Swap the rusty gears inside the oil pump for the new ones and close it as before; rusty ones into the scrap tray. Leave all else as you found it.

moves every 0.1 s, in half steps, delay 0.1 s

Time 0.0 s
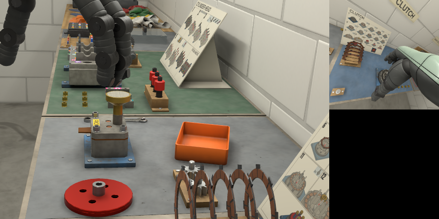C518 R471530381500600500595500469115t519487648i527625649m505626650r484626645e402527439

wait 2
Ri501500500m501500500r500488501
Ri502500500m502500500r500451492
Ri503500500m502500500r502430465
Rm502500500r503440438
Rr504472445
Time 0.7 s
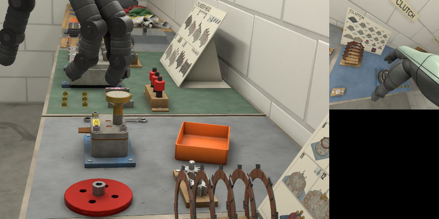C518 R471530381500600500595500469115t519487648i530625649m507626650r484563624e402527439

hold
Rr500500491
Ri500499500r500500497
R501504518500498500500t500504501i500494501m500496500
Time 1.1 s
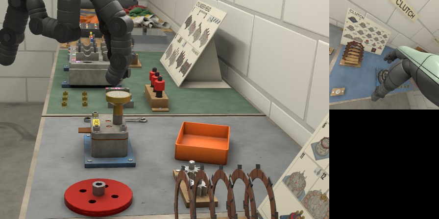C518 R471530381500600500595500469115t519487647i530625649m508626650r487548581e402527439

R502512544500496500500t500507501i500491501m500493500
R503518572500492500500t500510501i500489500m500490500
R506524595500490500500t500510500i500489500m500489500
R506526605500490500500t500510500i500490500m500489500
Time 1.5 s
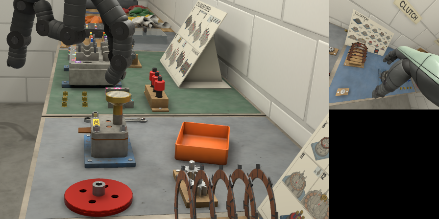C518 R472533395500600499596500474097t520498649i530611650m508615650r487548580e400533448

R505528606502488501500t500510500i501495500m500489500
R506528605502488501500t500505500i500496500m500495500
R506528605502488501500t500505500i500497500m500495500
R505528606502488501500t500505500
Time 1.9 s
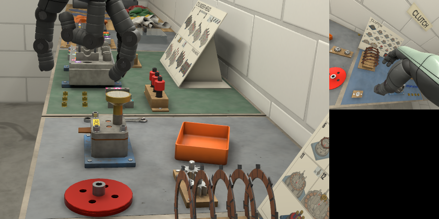C518 R474539416500600499598500481081t520506649i531605650m508606650r487548580e397542461

R505528606503490500500t501519500i500491500m500491499r500500497
R506526605503490500500t500501500i500499500m500499500r499500500
R506526605500488500500r500500501
R506528605500488500500
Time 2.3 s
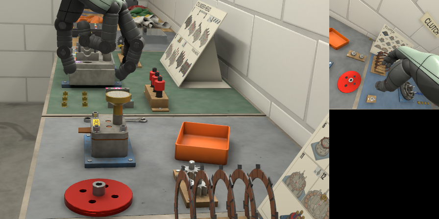C518 R475544439500600500599500489066t520515649i530600650m508601650r486548578e393548474

R506528605502488501500
R505526606503488500500
R506526605503490500500
R506528605500490500500
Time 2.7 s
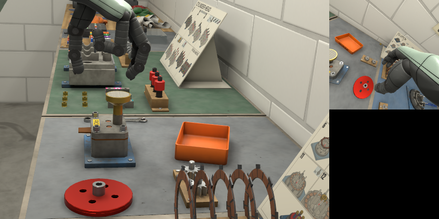C518 R476550463500600500600500498074t520509649i530603650m508603650r487548580e387551485

R506528605500488500500
R506526605503488500500
R506526605503488500500
R503528605501488498500
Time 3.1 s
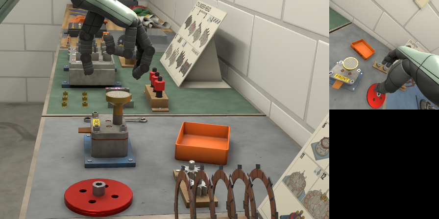C518 R478556486500600500600500506075t520509649i530603650m508603650r487548580e382553493

R504528604501490498500
R504524591503490500500
R504518571503492500500
R503510542
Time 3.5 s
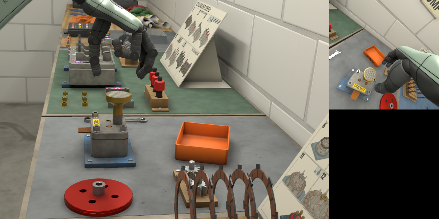C518 R479562507500600500599500514075t520509649i530603650m508603650r487548580e379554497

R501504516500498500500
hold
hold
R500500500
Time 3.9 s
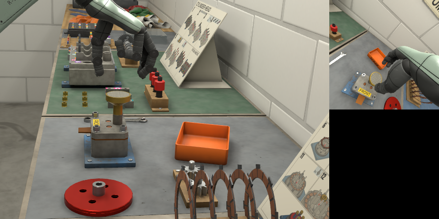C518 R479563510500600499599500515075t520509649i530603650m508603650r487548580e379554497

hold
hold
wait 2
R497518498
R494538498
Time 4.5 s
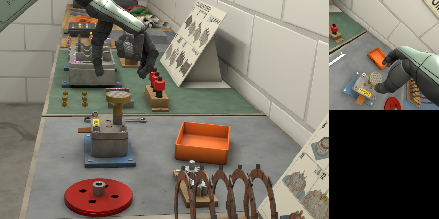C518 R479564510500600500599500515075t520509649i530603650m508603650r487548580e378554497

R492552497
R494556498
R497546498
R498528499
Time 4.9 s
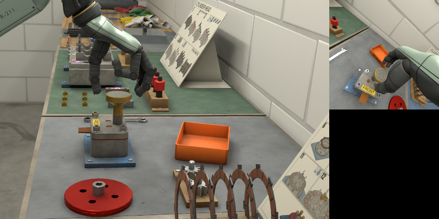C518 R478575510500600500599500515075t520509649i530603650m508603650r487548580e372555497

R500514500
hold
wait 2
Rt500504500i500497500m500497500
Rt500505500i500496500m500495500
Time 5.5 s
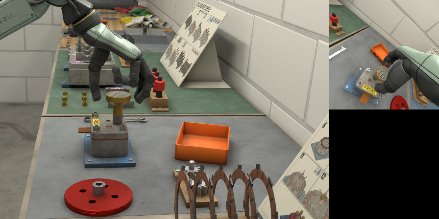C518 R478577510500600500599500515074t520510649i530602650m508602650r487548580e371555497

Rt500505500i500496500
Rt500505500i500495500m500495500
Rt500504500i500495500m500495500
Rt500504500i500495500m500495500
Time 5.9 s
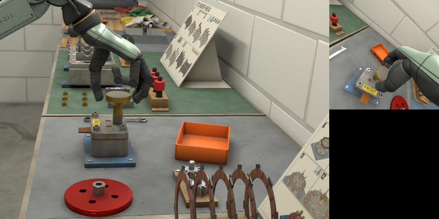C518 R478577510500600500599500515061t520516649i530596650m508596650r487548580e371555497

Rt500504500i500495500m500495500
Rt500504500i500495500m500495500
Rt500504500i500495500m500495500
Rt500504500i500495500m500499500
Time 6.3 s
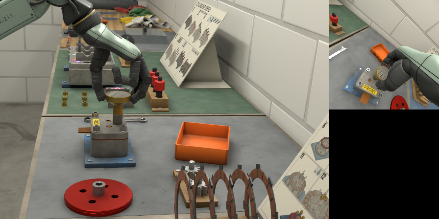C518 R478577510500600500599500515051t520520649i531590650m508591650r487548580e371555497

Rt500507499i500496499m500496499r500500499
Rt501524495i499488497m500488496r500500497
Rt503540488i498481495m500481493r500500496
Rt504544486i498478495m499479493
Rt504544485i498476494m499477492r500500496
hold
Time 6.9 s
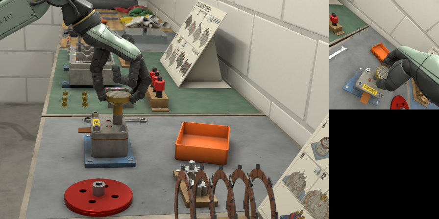C518 R478577510500600500599500515047t520523648i531589650m507589649r487548575e370555497

R500492500r500500497
R500478500r500501497
R500466500
R498466499r500501497
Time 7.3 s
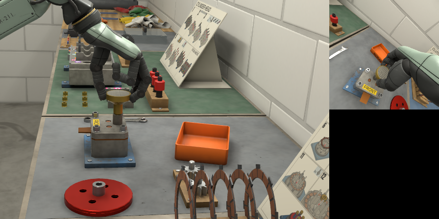C518 R478574510500600500599500515047t520523648i531589650m508589649r487549572e372555497

R500462500
R500450500r500501497
R508452483
R515470454
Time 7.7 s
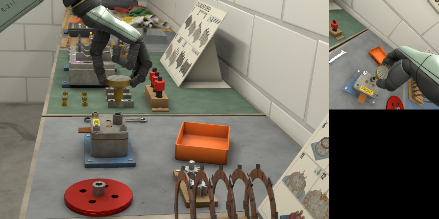C518 R478565510500600500599500515047t520523648i531589650m508589649r487550568e377554497

R524500428r499501499
R528534416
R529554412
R528562413
